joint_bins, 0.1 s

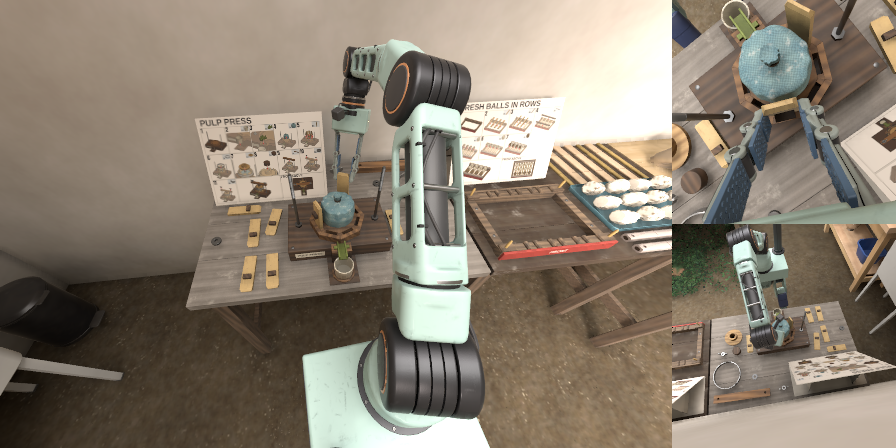R joints 15 50 19 58 -4 95 -153, 564 -14 193, -36 18 -91, 44 90 0, 35. Torso joints 338. Base. Camera -5 121 669, 62 -12 -78, -19 -98 0

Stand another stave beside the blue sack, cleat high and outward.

128 128 128 128 128 128 128 46 128 128 128 128
